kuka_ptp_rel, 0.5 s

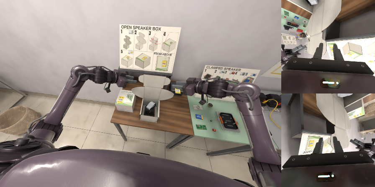R joints 21 40 -8 110 -68 -13 57, 555 -137 324, 52 67 -53, -79 62 0, 30. L joints 21 41 -9 112 -66 -14 59, 553 132 325, 53 -66 -53, 78 63 0, 30. Torso joints 861. Base. Head 10 52. Camera 130 12 745, 60 10 -79, 17 -99 0

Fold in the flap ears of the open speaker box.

R: PTP_REL {A1 2.35, A2 -1.88, A3 -2.70, A4 -1.13, A5 0.53, A6 -2.11, A7 0.21}
L: PTP_REL {A1 2.76, A2 -2.08, A3 -2.99, A4 -1.73, A5 0.25, A6 -1.72, A7 -0.28}
